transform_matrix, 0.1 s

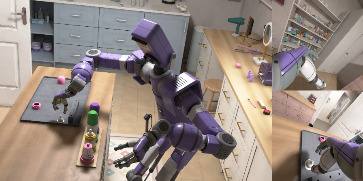R 505 -308 82, 0 0 -100, 46 -89 0, 46, tips 15 16 124, 24 77 125, 6 77 125, -10 41 66. L 514 382 256, 82 -40 -42, -43 -90 0, 80, tips 15 1 124, 24 -94 126, 7 -95 125, -10 -41 66. Base. Camera 1104 1381 1155, -48 -75 -46, -86 49 10
right matrix: 0.889 0.457 0.004 0.505 0.457 -0.889 0.003 -0.308 0.005 -0.001 -1.000 0.082; gripper: 0.046; thumb: 0.015 0.016 0.124; index: 0.024 0.077 0.125; middle: 0.006 0.077 0.125; ring: -0.010 0.041 0.066
left matrix: 0.382 -0.434 0.816 0.514 -0.179 -0.901 -0.396 0.382 0.907 0.005 -0.422 0.256; gripper: 0.080; thumb: 0.015 0.001 0.124; index: 0.024 -0.094 0.126; middle: 0.007 -0.095 0.125; ring: -0.010 -0.041 0.066
base: 0.000 0.000 0.000

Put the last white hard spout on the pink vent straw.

right matrix: 0.889 0.458 0.004 0.505 0.458 -0.889 0.003 -0.308 0.005 -0.001 -1.000 0.072; gripper: 0.040; thumb: 0.015 0.022 0.124; index: 0.024 0.072 0.125; middle: 0.006 0.072 0.125
left thumb: 0.014 0.001 0.124; index: 0.024 -0.095 0.126
